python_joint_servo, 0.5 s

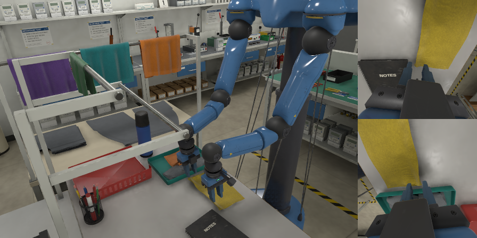R joints -23 26 63 3 -95 -67, 524 -14 66, -11 0 -99, 99 1 -11, 28. L joints -5 19 75 0 -100 -85, 524 178 67, -11 0 -99, -99 -1 11, 28. Torso joints 732. Base. Camera 1033 823 834, -43 -78 -45, -86 50 -5
right.servo_j([-0.405, 0.458, 1.105, 0.045, -1.666, -1.176])
right.gripper.move(0.028)
left.servo_j([-0.081, 0.325, 1.314, 0.007, -1.745, -1.477])
left.gripper.move(0.028)
torso.move(0.732)
base.move(0.000, 0.000, 0.000)

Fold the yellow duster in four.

right.servo_j([-0.422, 0.457, 1.134, 0.036, -1.682, -1.287])
right.gripper.move(0.032)
left.servo_j([-0.087, 0.256, 1.443, 0.019, -1.765, -1.344])
left.gripper.move(0.032)
base.move(0.000, 0.000, -0.001)
